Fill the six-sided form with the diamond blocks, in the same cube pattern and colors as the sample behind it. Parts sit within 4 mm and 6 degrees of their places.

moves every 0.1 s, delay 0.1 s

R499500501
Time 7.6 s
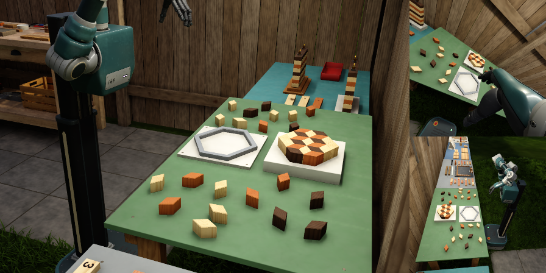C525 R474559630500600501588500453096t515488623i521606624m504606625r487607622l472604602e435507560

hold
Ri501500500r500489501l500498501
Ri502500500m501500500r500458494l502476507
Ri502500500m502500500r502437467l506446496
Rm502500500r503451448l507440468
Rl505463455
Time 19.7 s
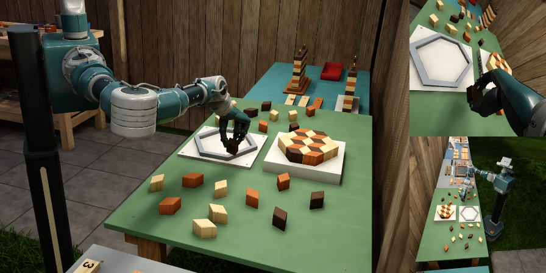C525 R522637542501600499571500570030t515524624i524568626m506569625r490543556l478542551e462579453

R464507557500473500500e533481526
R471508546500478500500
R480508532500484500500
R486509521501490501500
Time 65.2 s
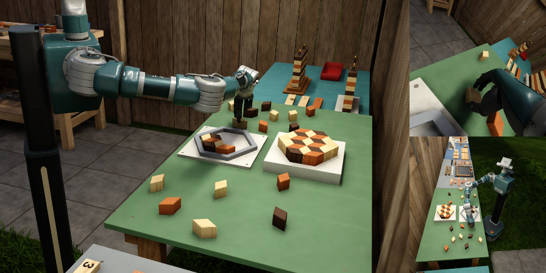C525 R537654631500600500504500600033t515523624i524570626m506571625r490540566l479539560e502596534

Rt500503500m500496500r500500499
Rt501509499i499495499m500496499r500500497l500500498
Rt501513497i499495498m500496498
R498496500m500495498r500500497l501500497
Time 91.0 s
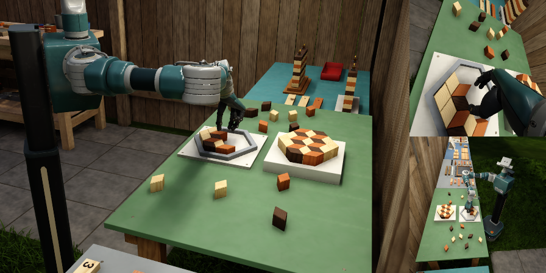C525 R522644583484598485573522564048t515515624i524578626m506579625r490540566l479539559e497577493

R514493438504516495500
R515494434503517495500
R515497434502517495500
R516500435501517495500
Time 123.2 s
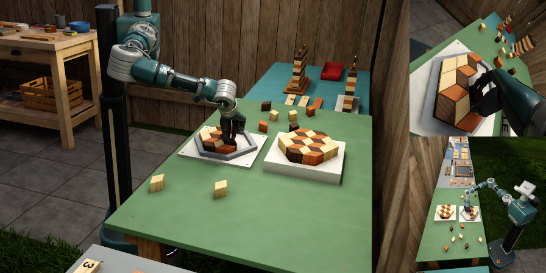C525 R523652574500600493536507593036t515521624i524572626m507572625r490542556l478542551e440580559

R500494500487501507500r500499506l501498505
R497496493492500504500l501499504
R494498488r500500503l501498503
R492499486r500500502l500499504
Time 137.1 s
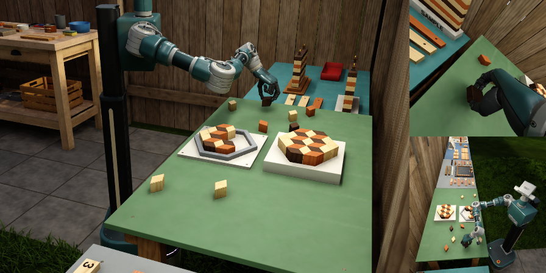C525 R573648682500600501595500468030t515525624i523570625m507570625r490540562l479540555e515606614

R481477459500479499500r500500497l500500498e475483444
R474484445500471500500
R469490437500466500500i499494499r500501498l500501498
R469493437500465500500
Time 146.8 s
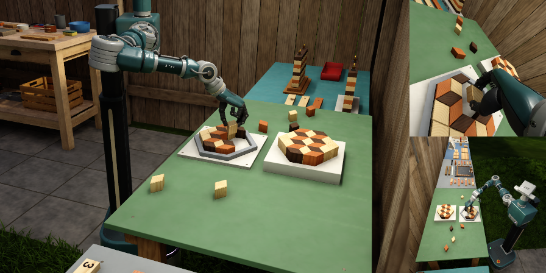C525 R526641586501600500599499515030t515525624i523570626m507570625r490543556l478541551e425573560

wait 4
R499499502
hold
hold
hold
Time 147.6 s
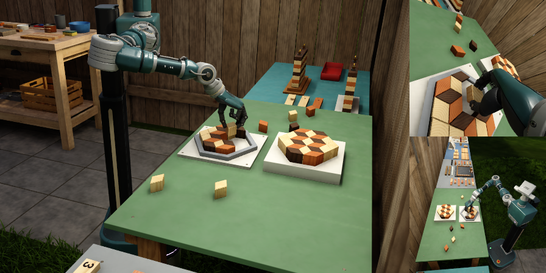C525 R526642585501600500599500515030t515525624i523570626m507570625r490543556l478541551e425572560

R499507501499499500500
R499515501498499500500
R499520501
R499519501
R499516501
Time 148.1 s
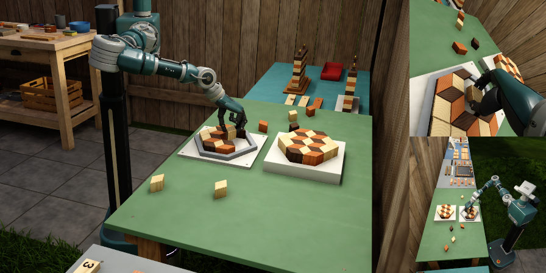C525 R525647585500600498599500516030t515525624i523570626m507570625r490543556l478541551e426573560

R499512501
R500506502
hold
hold
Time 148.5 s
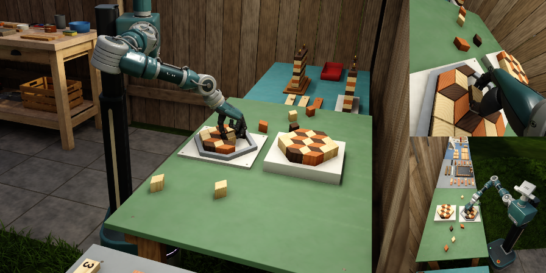C525 R526652585500600498599500516030t515525624i523570625m507570625r490543556l478541551e428574560

hold
R499500501t500505499i500497499m500497499
R499501501t499500500i500499500m500499500
R499500501500500502500t500499500i500501500m500501500
R500499501500500504500t500499500i500502500m500502500
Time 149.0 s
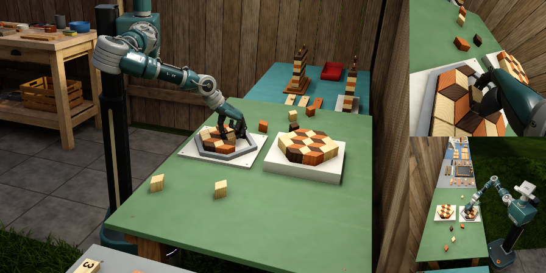C525 R526652585500600498599500516032t515523624i524570625m507570625r490543556l478541551e428574560

R501498501499501509500t500498500i500503500m500503500
R502495501498501513500t500498500i500503500m500503500
R502494502498500515500t500495500i500505500m500504500r500498504l500499503
R499494502498500514500r500499503
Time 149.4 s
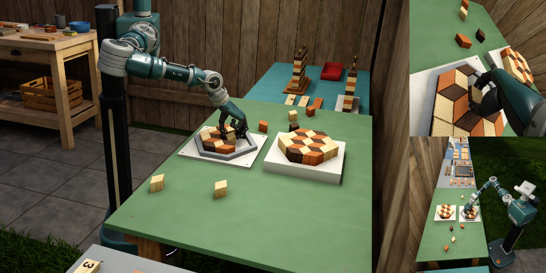C525 R526651585486599497598514515037t515521624i524573626m507574625r490543556l478541551e432576559

R492496501499500509500i500502500r500498507l501498506
R485497499r500500504
R483499499r500500504l500500503
R486499499r500500502l500500502
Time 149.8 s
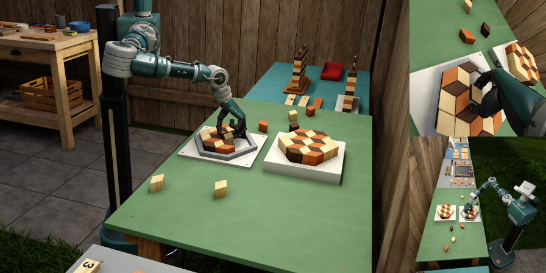C525 R522650585476597496596525514044t515518624i524576626m507576625r490541562l478539557e435577559

R492500500r500500502
R497500501
R502500502r500499501l501500501
R505497502m499500500r500499501
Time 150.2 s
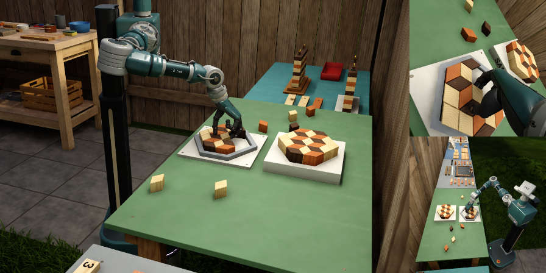C525 R519650585476597496596524514044t515517624i524577626m507577625r490541565l478539559e432575559

R505488502
R503480502r500500501
R501483502
hold
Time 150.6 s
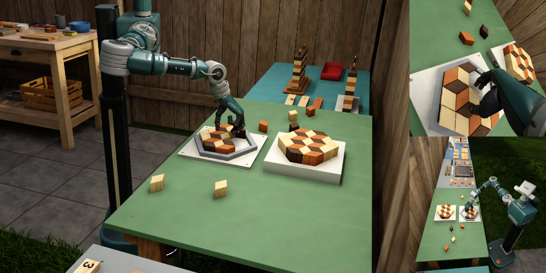C525 R521645585476597496596524514044t515517624i524576626m506577625r490541566l479539559e433576559

hold
hold
hold
R506498507500500499500t500497500i500502500m500502500
R514497514500500498500
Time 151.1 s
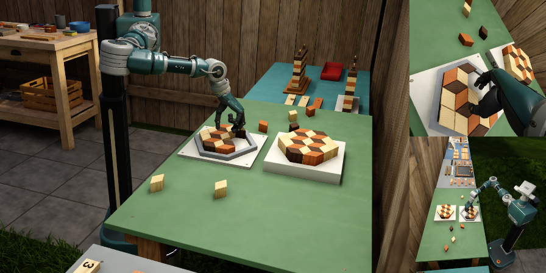C525 R521645585476597496596524514044t515517624i524576626m506577625r490541566l479539559e433576559

R525496523500500497500
R532496530501500495500
R541495538501500494500
R547494543501500494500
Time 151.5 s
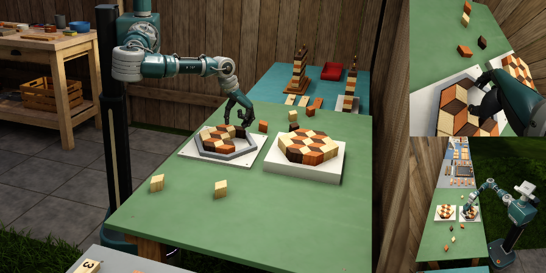C525 R533643594481598497597519515049t515515624i524578626m506579626r490541566l479539559e442580559

R551495547501500494500
R551498547501501494500e557520516
R550501547501501494500
R550501546500500494500
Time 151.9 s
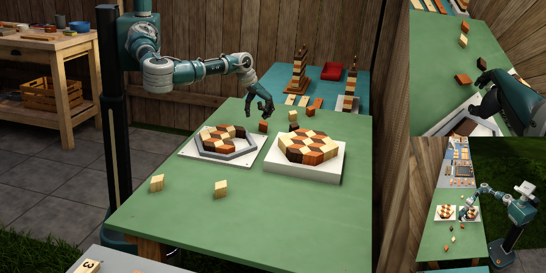C525 R554642613488599499598512514049t515515624i524578626m506579626r490541566l479539559e464590563

R550502546500500495500
R551502546501500495500
R551503547501500495500
R551503546e547508542
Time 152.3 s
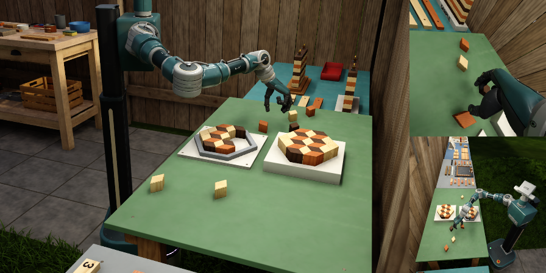C525 R576643631495600500599505514049t515515624i524578626m506579626r490541566l479539559e486597575

R551503546500501497500e546505547
R551504546500501497500e542505551
R551506546500500497500e539504556
R550506545500500497500e536502561
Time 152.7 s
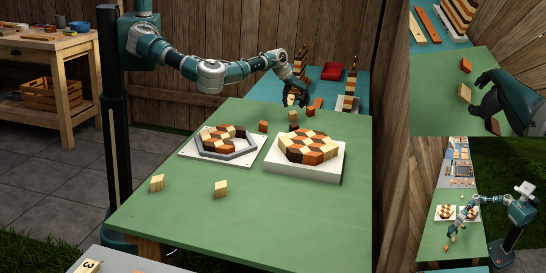C525 R597645650498600500599502514049t515515624i524578626m506579626r490541566l479539559e505600594

R544506540e529499559
R536507533
R527506522
R518505515
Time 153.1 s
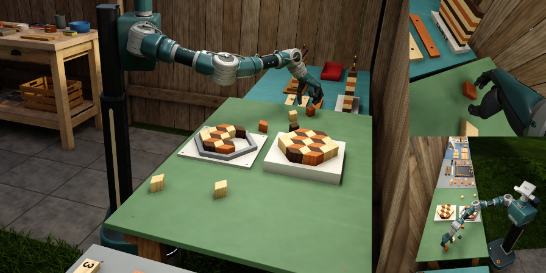C525 R615648665499600500599501514049t515515624i524578626m506579626r490541566l479539559e518599617

R508503507
hold
hold
hold
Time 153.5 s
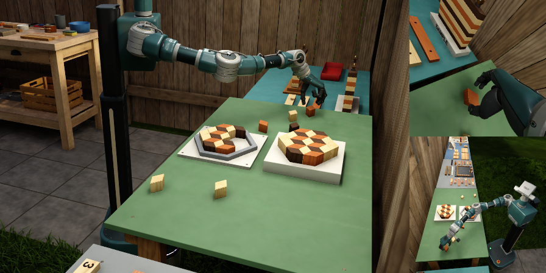C525 R618649668500600500599500514049t515515624i524578626m506579626r490541566l479539559e520599626

hold
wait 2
R499499500
hold
hold
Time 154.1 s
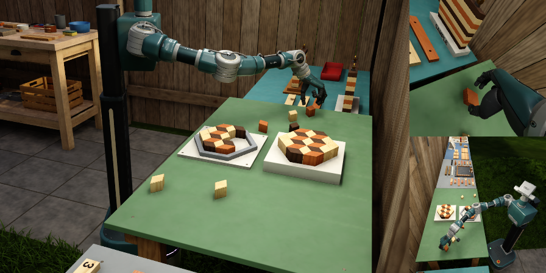C525 R618649668500600500599500514049t515515624i524578626m506579626r490541566l479539559e520599626

hold
R498507501t500506500i500494500m500494500
R498515501t500512500i500489500m500489500
R498518501t500505500i500498500m500498500
R499513501i500498500m500499500
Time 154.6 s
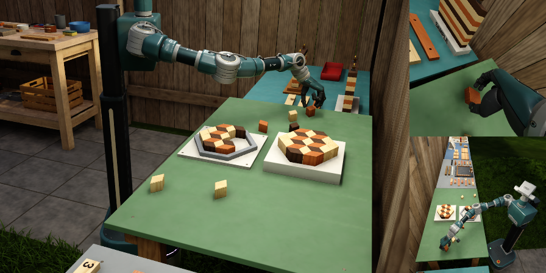C525 R618653668500600500599500514034t515522624i524571626m506571626r490541566l479539559e520600626

R499506501t500499500i500499500m500499500
Rt501505499i500495499m500495499r500500499
Rt501509498i500494499m500494498r500500497l500500498
Rt501500500i500499500m501500500r500499500l500500501
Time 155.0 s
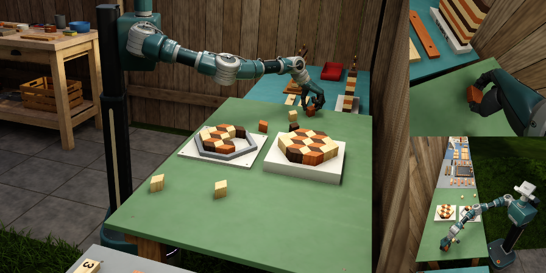C525 R618656668500600500599500514032t515523624i524569625m506570625r490541565l479539559e520602627

R498496501t500503500i500498500m500498500r500500501l501500500
R498491501t500508499i499496499m500496499r500500499l500500499
R499482501t500512498i499494499m500495499r500500497l501500497
R497476499r500500497
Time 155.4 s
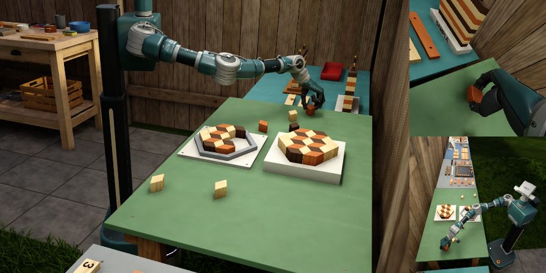C525 R618654668500600500599500514031t515523624i524569625m506569625r490540564l479539558e520602627

R490472491500503499500t501512498i499494499m500494499r500500497l501501497
R480472480500506500500m500494498r500500497e493490466
R466478464500511500500l500500498e485493449
R455485453500515500500r500501497l500500498
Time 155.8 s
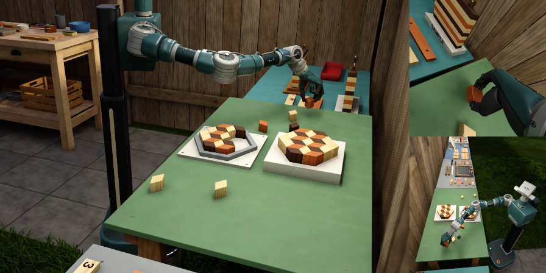C525 R614643663501600500600499508030t515524624i523569626m507569626r490540561l479540555e519598618

R448492446500518501500
R448493446500518501500r500501497l500501498
R448495446500518501500
R448496446500517501500
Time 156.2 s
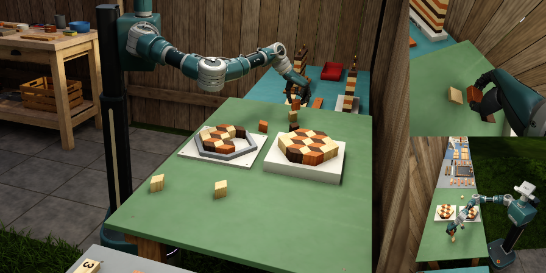C525 R594639641501600500599499484030t515524625i523569626m507569625r490541557l479540552e506598594

R448497445500518501500t501511497r500501499l500501499e456493456
R448497445500518501500e454491460
R448498446500518501500e451489463
R448498446500518501500m499494498r499501499
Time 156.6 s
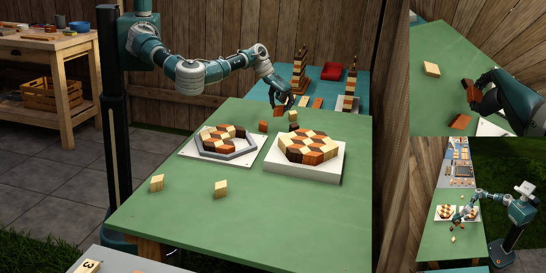C525 R573638619502600500592499460030t515524624i523569626m507569625r490542556l478542551e488596576

R448498445500518501500
R448498445500518501500
R448501445500517501500
R449504447500517501500
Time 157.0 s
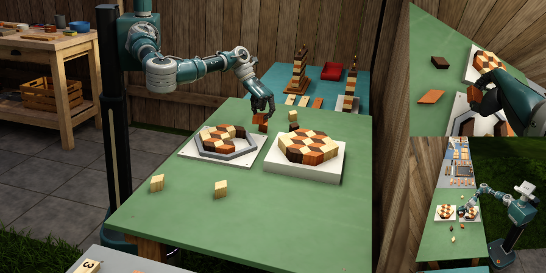C525 R552637596502600500579499438030t515524624i523569626m506569625r490543556l478542551e466590564

R456507454500515501500
R464508464499512501500
R476508476499508501500
R484508484500506501500
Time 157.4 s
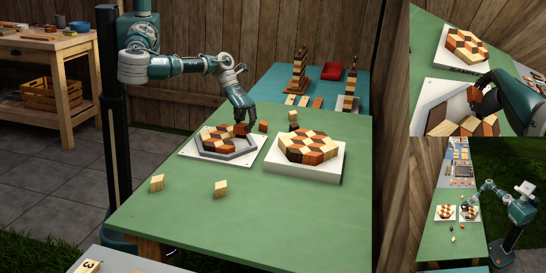C525 R535640578501600500565499424030t515524624i523569626m506569625r490543556l478542551e446583559

R492505493500503500500
hold
R499499501
hold
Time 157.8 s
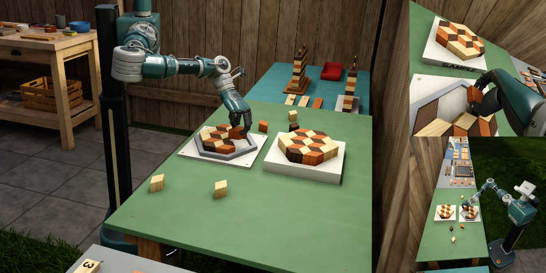C525 R532642575501600500563499422030t515524624i523569626m506569625r490543556l478542551e442581559

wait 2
R499507501
R499515502501500500500
R499521502
R499520501
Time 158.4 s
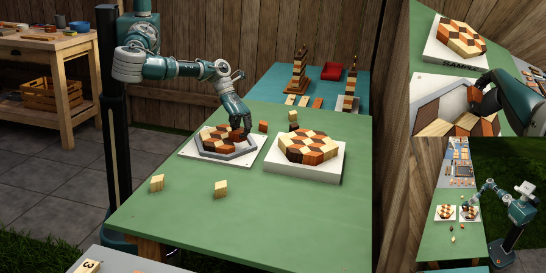C525 R532646575501600501563500422030t515524624i523569626m506569625r490543556l478542551e442581559

R498516501
R498511501
hold
hold
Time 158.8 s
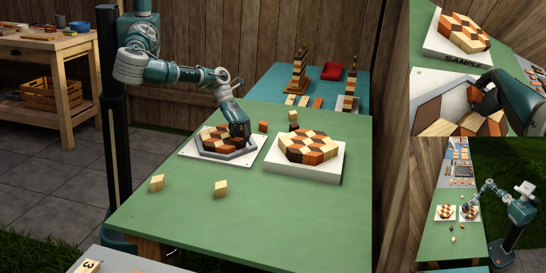C525 R532652575500600501563500422030t515524624i523569626m506569625r490543556l478542551e443582559

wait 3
R499500501t500506499i500497499m500497499
Rt501500500i500499500m500499500
R499500501501500501500t500499500i500501500m500501500
R500499501503499503500t500499500i500502500m500502500
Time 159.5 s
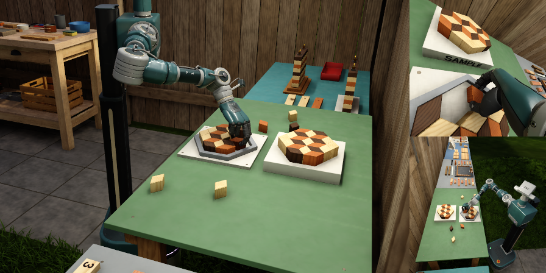C525 R532652575501600501563500422031t515523624i523569625m506569625r490543556l478542551e443582559

R502497501506496506500t500498500i500503500m500503500
R504495502509491508500t500498500i500503500m500503500
R508494504510482510500t500495500i500506500m500505500r500500503l501498502
R511495506509474510500t500497500r500499504l501498503
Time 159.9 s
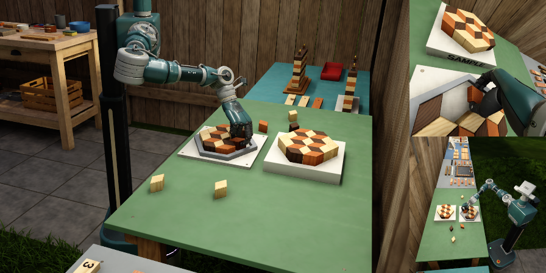C525 R533652576493599508567511426037t515521624i523572626m506572625r490543556l478542551e444582559

R510496508505474507500i500503500r500498507l501498504
R504498509502480503500l500499505
R492498508501489501500r500500504
R482499506r500500502l500500503
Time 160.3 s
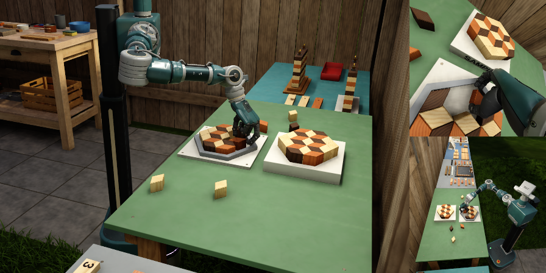C525 R536650578479597512585524453044t515518624i523577626m506576625r490541562l479539556e447583559

R479499504r500500502
R482499502
R489499501r500500501l501500501
R496500501
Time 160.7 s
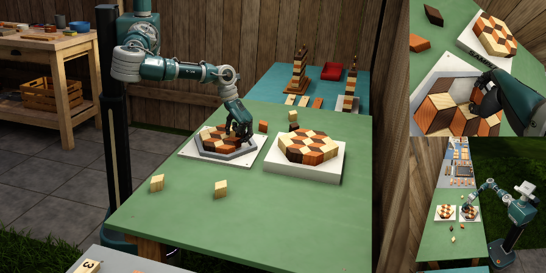C525 R529650580478597511586524456044t515518624i523577626m506576625r490541565l478539559e441580559

R502500500
R504498499m501500500
R504488498
R502479499
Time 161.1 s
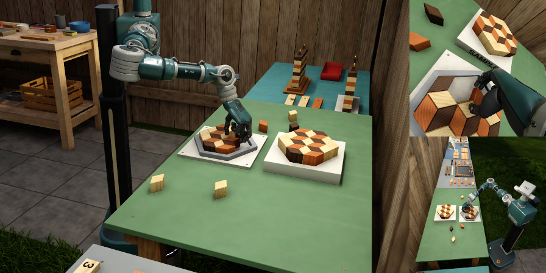C525 R529650579478597512586525456044t515518624i523577626m506576625r490541566l479539560e441580559

R501482500
hold
hold
hold
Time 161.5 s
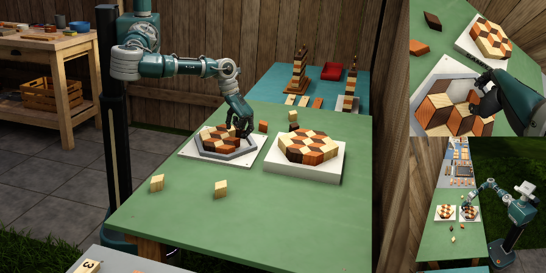C525 R530644579478597512586525455044t515518624i523577626m507576625r490541566l479539560e441580559

R492498494499499499500
R483497486498497497500e476490500
R473494475497495495500e461482503
R465493467497493493500e451477507
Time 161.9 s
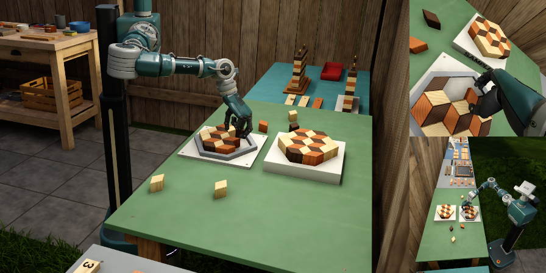C525 R528644576479597510587523457044t515518624i523577626m507576625r490541566l479539560e436578559

R456492457497492493500e441474512
R450493451498491492500e440475518
R447496447498490492500
R447501446497489493500
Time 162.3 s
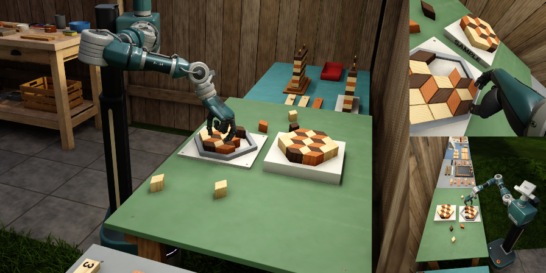C525 R511641559488599504593513466044t515518624i523577626m507576625r490541566l479539560e414568563

R448504446498489494500e460504518
R448508446498490495500e466522514
R449509446499490496500e473534510
R450509448499489497500
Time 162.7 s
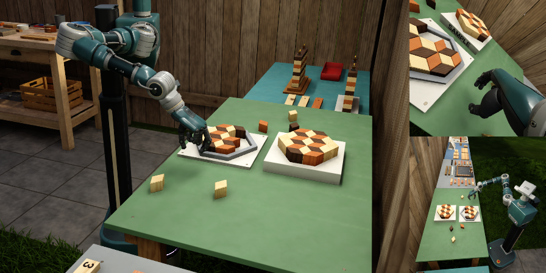C525 R489643536497600500598503479044t515518624i523577626m507576625r490541566l479539560e396568572

R456509455499490498500
R463509463499491499500
R474506473499494500500
R483504482500496500500
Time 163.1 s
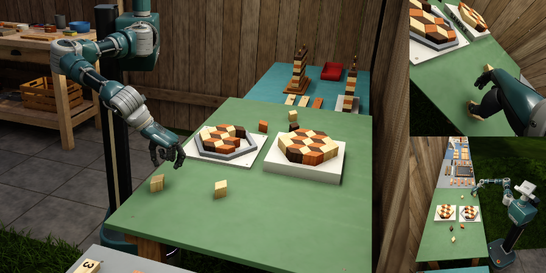C525 R470647517500600500600500492044t515518624i523577626m507576625r490541566l479539560e391580574

R492502491
hold
hold
hold
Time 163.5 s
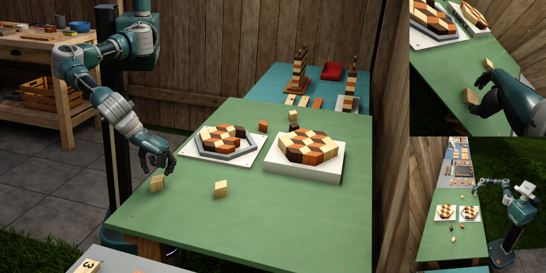C525 R466648512500600500600500495044t515518624i523577626m507576625r490541566l479539560e392583573

hold
hold
R502499501
hold
hold
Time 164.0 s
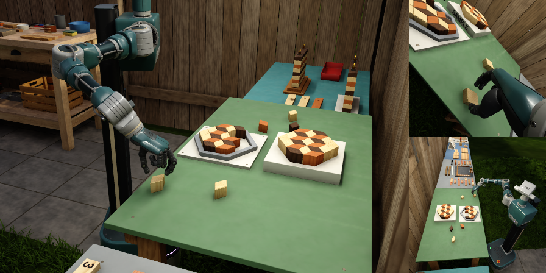C525 R466648512500600500600500495044t515518624i523577626m507576625r490541566l479539560e392583573

hold
R501506502499499500500
R501513502
R501516502
R501513501
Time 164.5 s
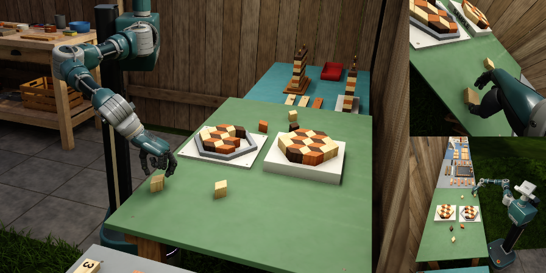C525 R466651512500600499600500496044t515518624i523577626m507576625r490541566l479539560e392584573

R501507501
hold
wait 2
R501500501t500505500i500495500m499495500
R501501501
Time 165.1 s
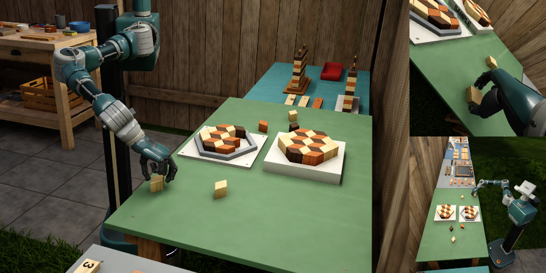C525 R466655512500600499600500496044t515518624i523577626m507576625r490541566l479539560e393586573

Ri500494500m500495500
Rt500504500i500494500m500495500
Rt500504500
R500499502t500501500i500499500m500499500
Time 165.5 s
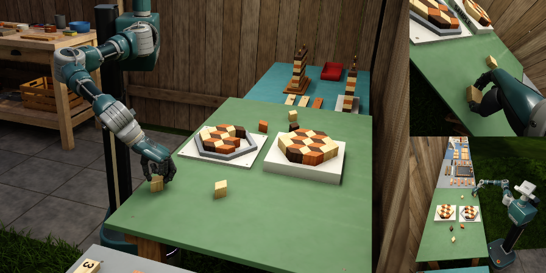C525 R466655512500600499600500496033t515522624i524570626m506570626r490541566l479539560e393586572

R500496502t501505499i500498499m500498499l500500499
R500492502t501510498i500496499m500496498r500500497l500500497
R501484501t501511498i499494499m500495498l501500497
R502477502500499501500r500500497
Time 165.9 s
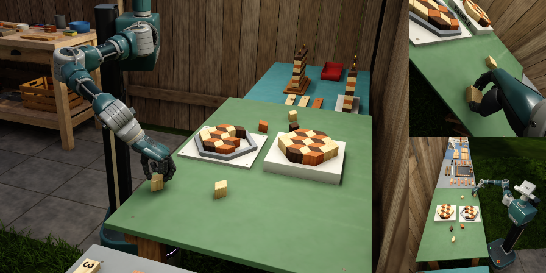C525 R466654512500600499600500496031t515523624i524569625m506569625r490541565l479539558e392585573

R510471506t501512497i499493498m500494498r500500497l501501497
R521471513501498500500
R539477523501496500500r500500497l500500498
R553485532500494500500r500501497l500500498
